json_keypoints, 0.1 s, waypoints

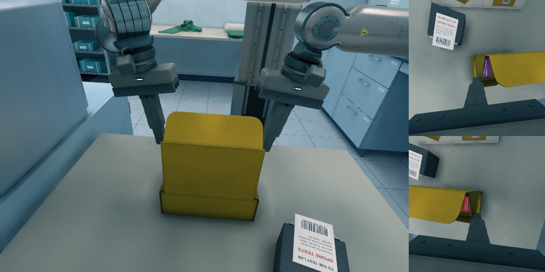R 553 -176 185, -4 17 -99, 18 -97 -17, 0. L 494 64 186, 4 -16 -99, 31 -93 17, 0. Base. Camera 954 46 488, -80 -23 -55, -30 95 4
{"right": {"points": [558.4, -196.0, 303.4, 551.7, -166.3, 186.9, 555.2, -185.7, 183.4]}, "left": {"points": [488.8, 83.7, 304.4, 497.3, 54.6, 187.9, 491.0, 73.3, 184.5]}, "base": [0.0, 0.0, 0.000]}

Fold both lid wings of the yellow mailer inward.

{"right": {"points": [556.9, -190.7, 303.3, 549.9, -160.6, 186.9, 553.4, -180.0, 183.4]}, "left": {"points": [490.4, 78.4, 304.3, 499.2, 48.7, 187.9, 492.8, 67.8, 184.4]}}
